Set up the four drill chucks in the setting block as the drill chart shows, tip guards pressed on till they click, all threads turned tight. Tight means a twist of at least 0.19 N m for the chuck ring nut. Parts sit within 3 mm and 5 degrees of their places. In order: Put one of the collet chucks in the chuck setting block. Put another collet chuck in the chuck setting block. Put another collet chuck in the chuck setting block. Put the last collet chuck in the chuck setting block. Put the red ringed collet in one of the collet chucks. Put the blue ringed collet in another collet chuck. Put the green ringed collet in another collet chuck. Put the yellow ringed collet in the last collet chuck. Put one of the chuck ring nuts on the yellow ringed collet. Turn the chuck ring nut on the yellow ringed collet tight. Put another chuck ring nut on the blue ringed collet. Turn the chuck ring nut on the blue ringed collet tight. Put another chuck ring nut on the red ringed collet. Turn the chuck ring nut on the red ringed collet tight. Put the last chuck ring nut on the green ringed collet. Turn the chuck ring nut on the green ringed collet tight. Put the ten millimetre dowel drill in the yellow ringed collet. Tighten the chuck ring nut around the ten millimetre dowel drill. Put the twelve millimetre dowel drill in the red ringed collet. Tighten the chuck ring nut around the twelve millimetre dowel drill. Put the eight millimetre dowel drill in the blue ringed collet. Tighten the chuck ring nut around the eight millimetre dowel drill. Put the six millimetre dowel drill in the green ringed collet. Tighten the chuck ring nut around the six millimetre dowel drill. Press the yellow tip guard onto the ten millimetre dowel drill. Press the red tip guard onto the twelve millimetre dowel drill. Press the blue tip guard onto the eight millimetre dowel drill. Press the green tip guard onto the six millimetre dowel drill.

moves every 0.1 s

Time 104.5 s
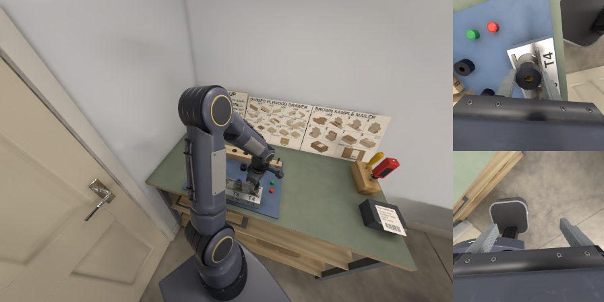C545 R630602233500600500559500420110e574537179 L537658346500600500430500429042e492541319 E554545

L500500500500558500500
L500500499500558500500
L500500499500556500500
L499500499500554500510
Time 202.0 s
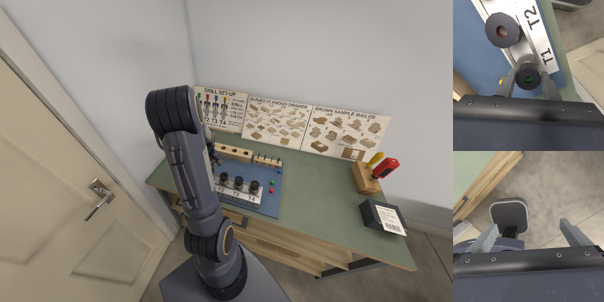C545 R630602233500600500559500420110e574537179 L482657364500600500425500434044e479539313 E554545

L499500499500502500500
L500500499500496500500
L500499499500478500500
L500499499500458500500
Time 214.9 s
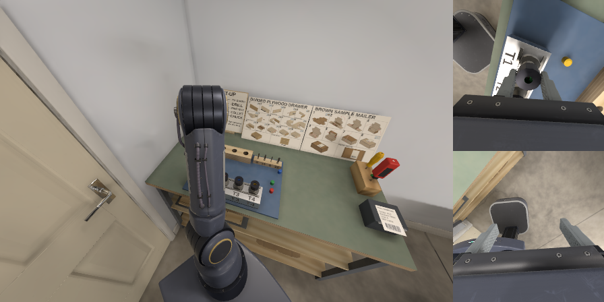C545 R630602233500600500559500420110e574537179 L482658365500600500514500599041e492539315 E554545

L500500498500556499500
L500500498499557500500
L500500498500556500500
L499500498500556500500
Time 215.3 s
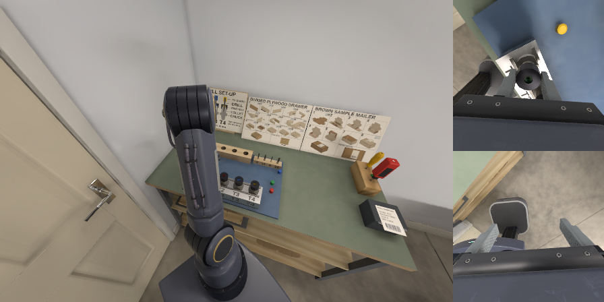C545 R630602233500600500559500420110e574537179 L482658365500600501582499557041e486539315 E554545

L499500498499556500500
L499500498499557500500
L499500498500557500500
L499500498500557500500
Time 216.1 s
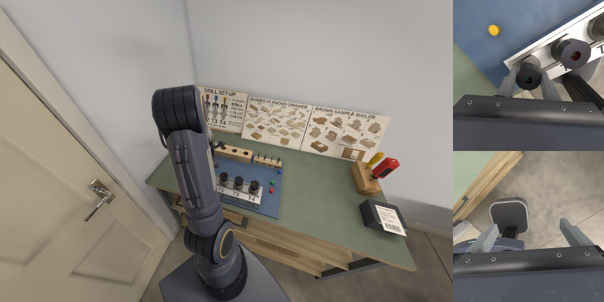C545 R630602233500600500559500420110e574537179 L482658365500600500559500419041e481539314 E554545

L499500498500557501500
L499500498500557500500
L499500498500557500500
L498500499500558500500
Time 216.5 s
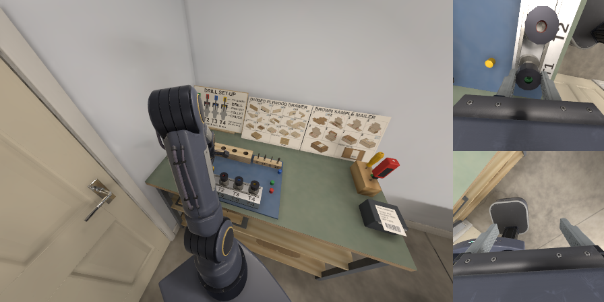C545 R630602233500600500559500420110e574537179 L482658364500600500471500404041e479539314 E554545

L498500499500557500500
L499500499500553500500
L499500499500534500500
L499500499500514500500
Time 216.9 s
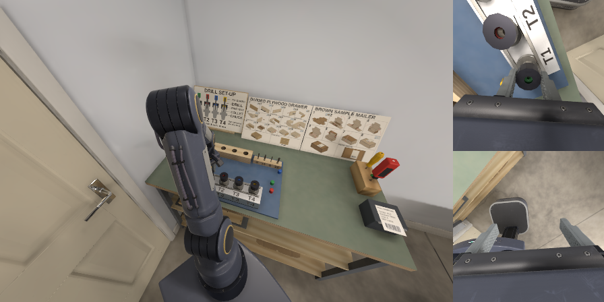C545 R630602233500600500559500420110e574537179 L482658365500600500421500438041e478539314 E554545

hold
hold
L499500499500500500510
hold
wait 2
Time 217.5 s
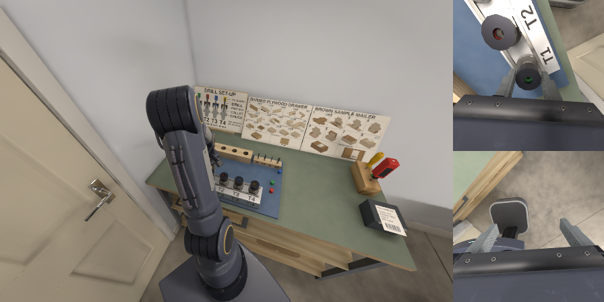C545 R630602233500600500559500420110e574537179 L482658364500600500421500439051e478539314 E554545

hold
L499499499
L499496499
L500485499
L502472500501499500500
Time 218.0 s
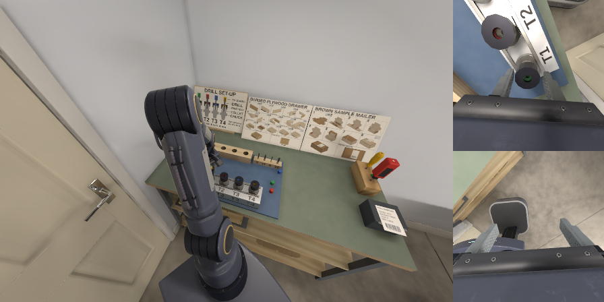C545 R630602233500600500559500420110e574537178 L482657364500600500421500439051e478539312 E554545

L510463504500495500500
L519464509500490500473
L529477514500485500500
L535492516500482500500
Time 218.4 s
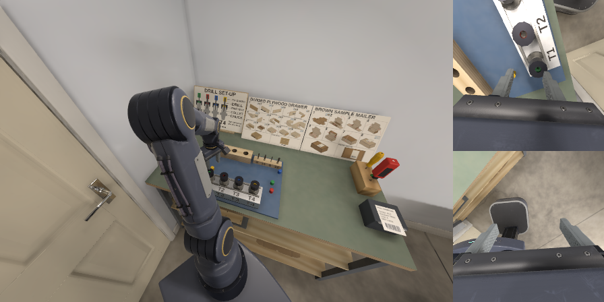C545 R630602233500600500559500420110e574537179 L489643368500600500429500429051e476537307 E554545

L538501517500482500500
L538503518500482499500
L537503517500482499500
L537503518500481499500
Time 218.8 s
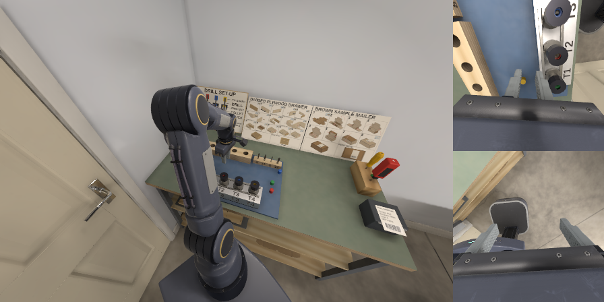C545 R630602233500600500559500420110e574537179 L505644375500600500450500413024e482540316 E554545

L537503518501481500500
L538503517501481500500
L537503516500481500500
L536503517500482499500
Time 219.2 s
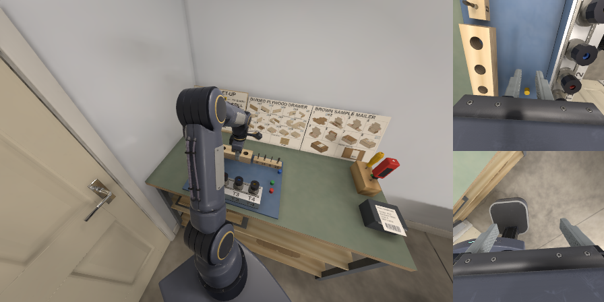C545 R630602233500600500559500420110e574537178 L520645383500600500476500403024e491544324 E554545

L537503518500482499500
L537503517500482500500
L538503517501481500500e532515513
L536502517501482500500
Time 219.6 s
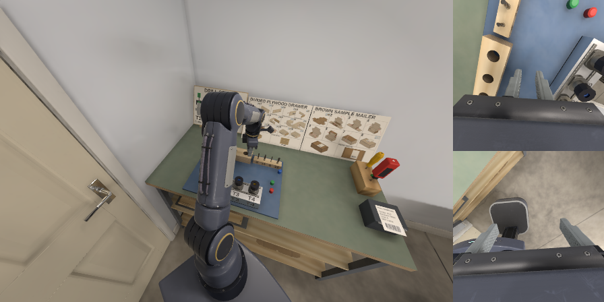C545 R630602233500600500559500420110e573536178 L536647391500600500502500400024e503549331 E554545

L537502517501482500500
L537503517500481500500
L536505516500482499500
L536507517500482499500
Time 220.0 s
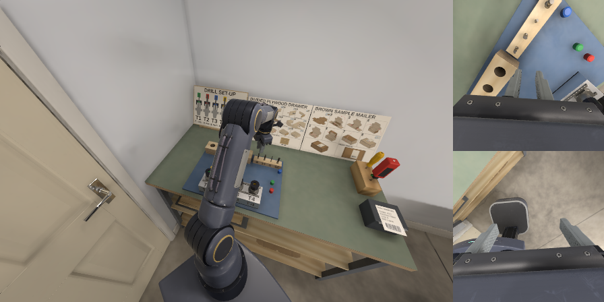C545 R629602233500600500559500420110e573536178 L552648398500600500529500404024e515557336 E554545

L530517515501485500500
L524527511501488500500
L513527506500493500500
L505520502500497499500
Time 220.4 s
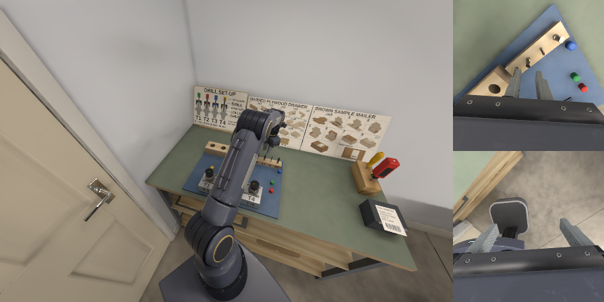C545 R629602233500600500559500420110e573536178 L562657403499600500545500411024e525568341 E554545

L500512500
L499505499
L499501499
hold
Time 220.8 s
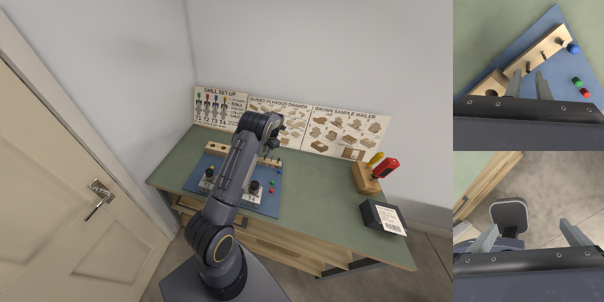C545 R629602233500600500559500420110e573536178 L562661403500600500546500411024e525569342 E554545

hold
L499506500
L499513500
L498519500
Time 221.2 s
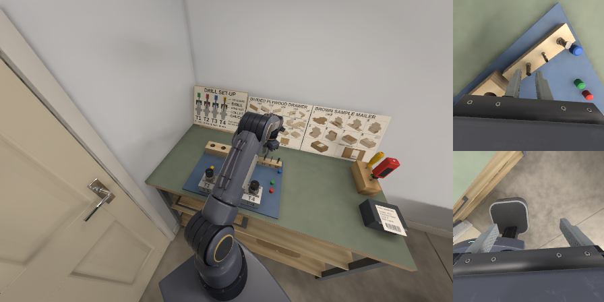C545 R629602233500600500559500420110e573536178 L562664403500600500546500411024e525571343 E554545

L499521500500500500476
L499516499
L499510499
hold
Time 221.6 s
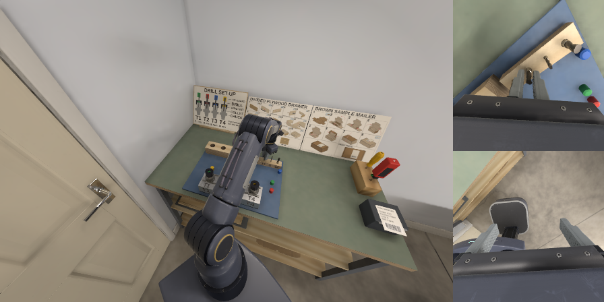C545 R629602233500600500559500420110e573536178 L562671403500600500546500411015e526574345 E554545

hold
hold
hold
hold
L499486500
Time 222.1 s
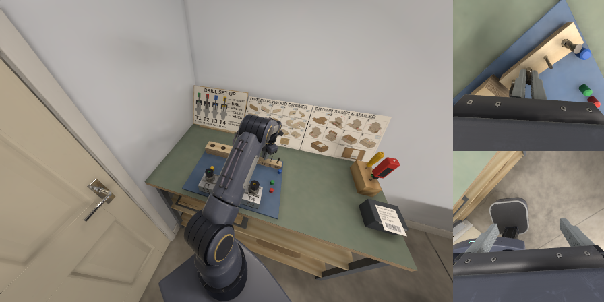C545 R629602233500600500559500420110e573536178 L562671403500600500546500411009e526574345 E554545

L499472499
L498458497501497500500
L497452492500492500500
L493453483500481500500
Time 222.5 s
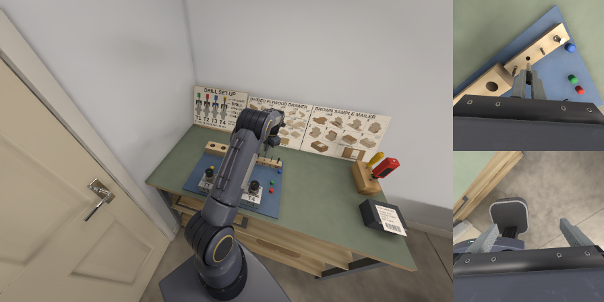C545 R629602233500600500559500420110e573536178 L561653402500600500553500415009e524566340 E554545

L489459473500470500500
L484469464500460500500
L482478459499454500500
L482486459499452500500e491471467
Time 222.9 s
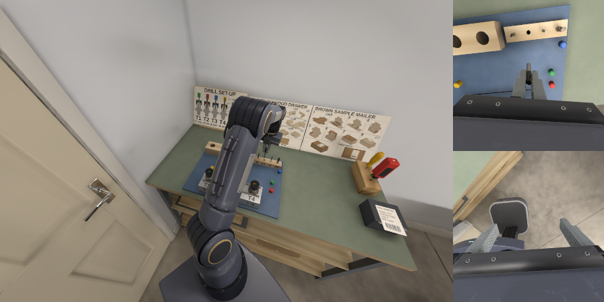C545 R629602233500600500559500420110e573536178 L556643389500600501587500451009e518551328 E554545

L482487458499451500500
L482488458499451500500
L481488457500451500500
L481488458500451500500
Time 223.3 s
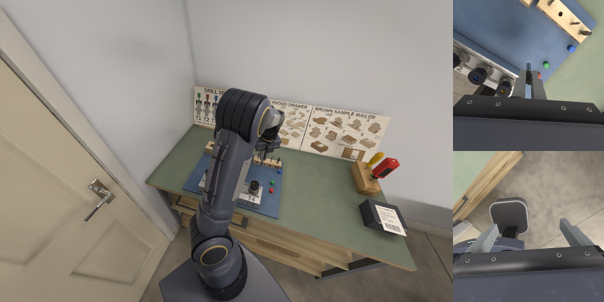C545 R629602233500600500559500420110e573537178 L548638370501600501596499527009e512541314 E554545

L481488458499451500500
L481488458499451500500
L482490459499452501500
L484498463500456501500
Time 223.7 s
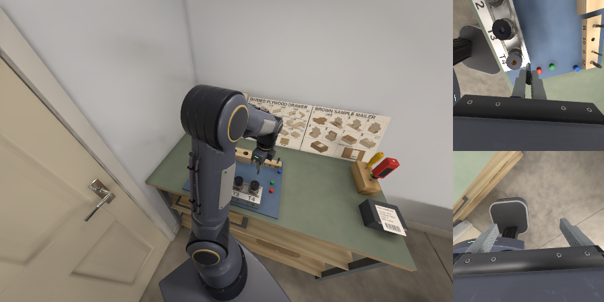C545 R630602233500600500559500420110e574537179 L540633353500600500557500582009e499534303 E554545

L486508469500463500500
L491514482500478500500
L496514493499491500500
L499510499
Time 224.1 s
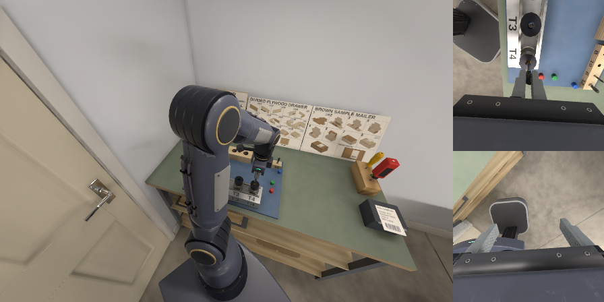C545 R630602233500600500559500420110e574537179 L538639347500600500532500595009e495533300 E554545

L499505499
L499501499
hold
hold
hold
